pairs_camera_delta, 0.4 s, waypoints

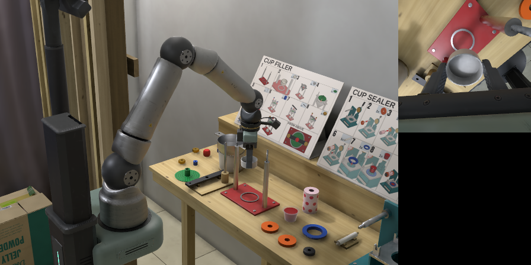R 175 98 2017, 0 92 40, -9 40 -91, 56. Camera 1075, 0 -91 -41

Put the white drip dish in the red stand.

position x=+8 y=+84 z=+40 rotation rx=+0.0 ry=+0.8 rz=+0.2 grip=-2
